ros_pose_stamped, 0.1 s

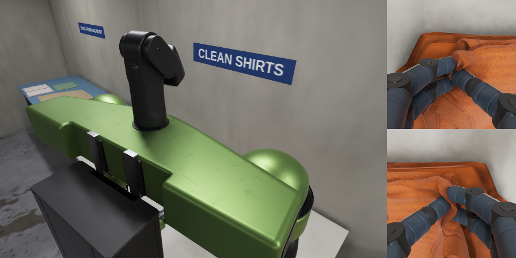R 519 -92 92, 32 1 -95, -95 -2 -32, 0, tips 0 -10 146, 12 4 147, -12 4 146. L 514 131 93, 32 0 -95, 95 2 32, 0, tips 0 8 146, 12 -4 147, -12 -4 147. Base. Camera -230 -293 1017, 70 51 -50, 59 -81 -1
right_pose: {position: {x: 0.5188, y: -0.0920, z: 0.0921}, orientation: {x: -0.705, y: 0.690, z: -0.113, w: 0.115}}
right_gripper: {position: 0.0000}
right_thumb: {thumb_x: 0.0000, thumb_y: -0.0096, thumb_z: 0.1465}
right_index: {index_x: 0.0115, index_y: 0.0043, index_z: 0.1470}
right_middle: {middle_x: -0.0115, middle_y: 0.0044, middle_z: 0.1465}
left_pose: {position: {x: 0.5145, y: 0.1315, z: 0.0927}, orientation: {x: 0.691, y: 0.705, z: 0.114, w: 0.113}}
left_gripper: {position: 0.0000}
left_thumb: {thumb_x: 0.0000, thumb_y: 0.0084, thumb_z: 0.1456}
left_index: {index_x: 0.0115, index_y: -0.0043, index_z: 0.1466}
left_middle: {middle_x: -0.0115, middle_y: -0.0044, middle_z: 0.1472}
base: {forward: 0.0000, left: 0.0000, turn_left: 0.000}

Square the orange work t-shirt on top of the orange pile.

right_pose: {position: {x: 0.5194, y: -0.0918, z: 0.0886}, orientation: {x: -0.706, y: 0.691, z: -0.109, w: 0.111}}
right_thumb: {thumb_x: 0.0000, thumb_y: 0.0213, thumb_z: 0.1273}
right_index: {index_x: 0.0115, index_y: -0.0176, index_z: 0.1348}
right_middle: {middle_x: -0.0115, middle_y: -0.0166, middle_z: 0.1352}
left_pose: {position: {x: 0.5159, y: 0.1319, z: 0.0894}, orientation: {x: 0.691, y: 0.706, z: 0.111, w: 0.110}}
left_thumb: {thumb_x: 0.0000, thumb_y: -0.0190, thumb_z: 0.1289}
left_index: {index_x: 0.0115, index_y: 0.0163, index_z: 0.1352}
left_middle: {middle_x: -0.0115, middle_y: 0.0189, middle_z: 0.1346}
base: {forward: -0.0001, left: 0.0000, turn_left: 0.000}
